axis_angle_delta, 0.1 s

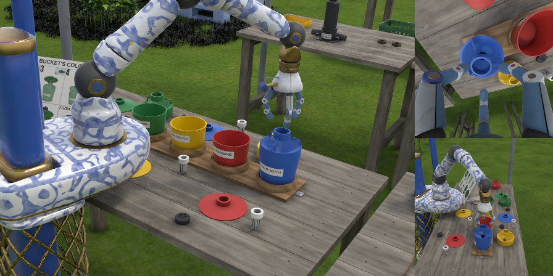R 530 -272 231, 0 -1 -100, 58 82 -1, 63, tips 0 -40 147, 34 20 146, -34 20 146. Base. Camera -604 -1228 875, 59 67 -44, 77 -64 4

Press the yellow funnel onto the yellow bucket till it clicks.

position: 2.6 2.5 1.2; rotation: 0.00 0.00 1.00 1.5; gripper: 6.4; thumb: 0.0 0.0 -0.1; index: 0.0 0.0 0.0; middle: 0.0 0.0 0.0
base: 0.0 0.0 0.0
